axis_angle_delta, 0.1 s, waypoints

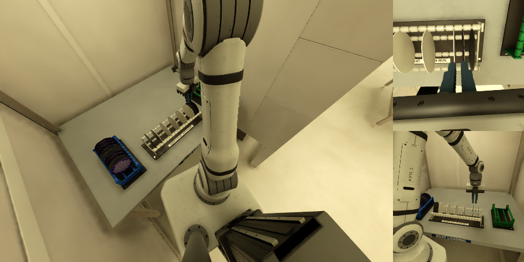R 485 -95 169, 0 0 -100, 39 -92 0, 8. Camera -14 117 682, 48 -25 -84, -46 -89 0

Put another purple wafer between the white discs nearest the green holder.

position: -4.3 11.8 1.7; rotation: 0.01 0.01 1.00 23.8; gripper: 1.0
